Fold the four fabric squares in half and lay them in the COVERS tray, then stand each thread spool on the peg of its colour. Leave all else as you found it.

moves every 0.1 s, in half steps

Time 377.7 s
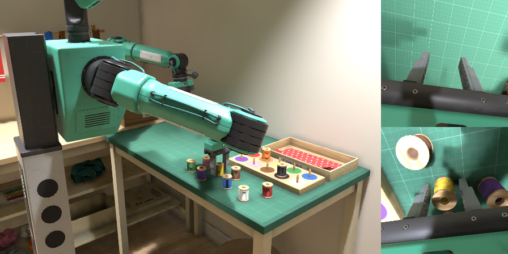C518 R521646562499600500421499438047e530575472 L487610659509599489421500438050e404546714

R498498500500500498477
hold
R498498500500500500500
hold
hold
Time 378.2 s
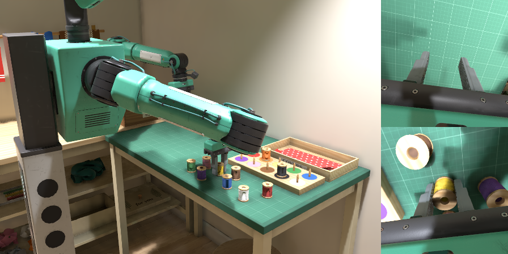C518 R521646563499600500421500438032e530575473 L487610659509599489421500438050e404546714

R498498500500500500490
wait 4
R500500498
hold
hold
hold
R498490498
R498480498
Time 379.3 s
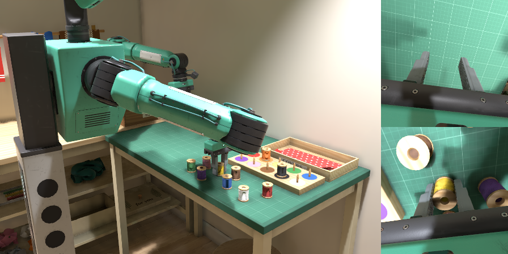C518 R521646562499600500421500438032e530575472 L487610659509599489421500438050e404546714

R498466500
R500456500
R510448501
R522444504
R538450505
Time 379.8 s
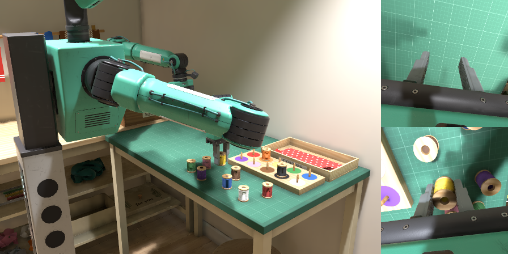C518 R523635563499600500421500438032e530570472 L487610659509599489421500438050e404546714

R550460506
R558470505
R562478507
R562488507
R562494507
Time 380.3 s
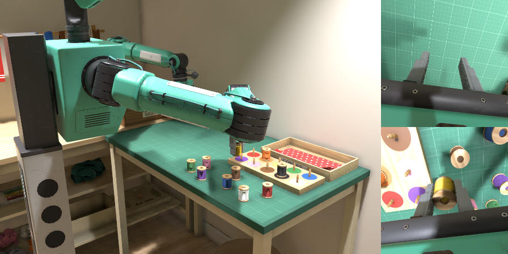C518 R539628565499600500421499438032e532567473 L487610659509599489421500438050e404546714

R564496505e509492519
R564498505
R564498507
R564498507
R564496507
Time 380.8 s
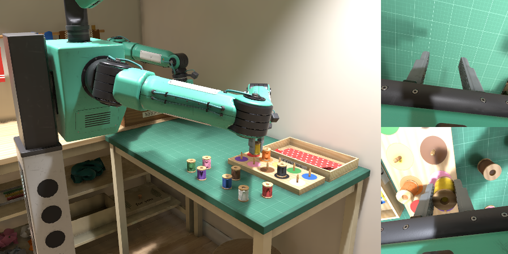C518 R557628566499600500421499438032e534566478 L487610659509599490421500438050e404546714

R564496507
R564498507
R562500507
R552508504
R538516505
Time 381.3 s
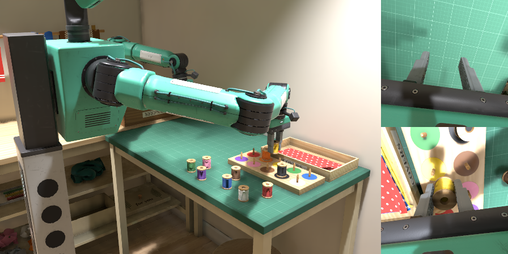C518 R573629568499600500421500438032e536566485 L488610659509599489421500438050e404546714

R526516502
R518512501
hold
hold
R498498500
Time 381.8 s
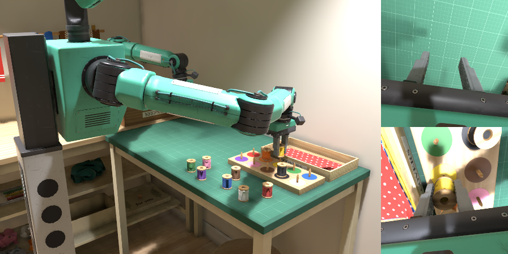C518 R578632569500600500421500438032e536567487 L487610659509599489421500438050e404546714

hold
hold
R500500500
R500504500
R500508500
R498508500
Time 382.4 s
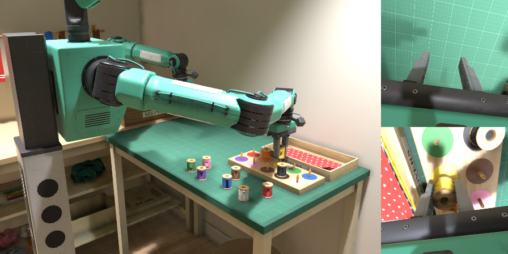C518 R578633569500600500421500438032e536568487 L487610659509599489421500438050e404546714

R498508500
R498508500
R498508500
R498508500
R498510500
